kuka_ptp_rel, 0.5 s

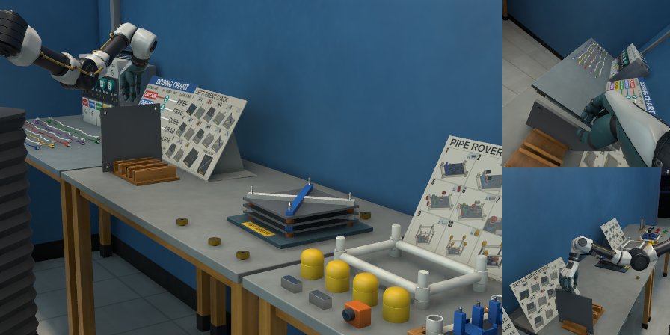R joints 62 0 56 30 -93 -48, 663 -144 266, 0 0 -100, 56 83 0, 21, tips 15 29 125, 21 65 126, 4 65 125, -13 65 122, -27 67 109. Torso joints 404. Base. Camera -1587 -1591 615, 89 39 -22, 40 -92 0

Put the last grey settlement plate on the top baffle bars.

PTP_REL {A1 -2.90, A2 -0.16, A3 -3.32, A4 -0.53, A5 5.47, A6 -3.24}
GRIP(20.5)
